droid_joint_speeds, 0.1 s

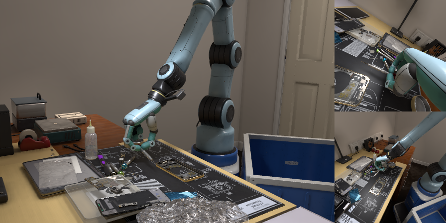R joints -66 -13 21 132 101 -11 -78, 456 418 34, -4 10 -99, 75 66 3, 0, tips 21 45 128, 22 65 130, 8 54 75, -12 51 67, -27 50 61. Camera 180 1314 361, 21 -96 -21, -98 -21 2

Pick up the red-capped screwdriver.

[-0.28, -0.18, 0.51, -0.26, -0.26, -0.17, 0.49, 1.00, 0.000, 0.000, 0.000, 0.000, 0.000, 0.000, 0.000, 0.000, 0.000, 0.000, 0.000, 0.000, 0.000, 0.000, 0.000]
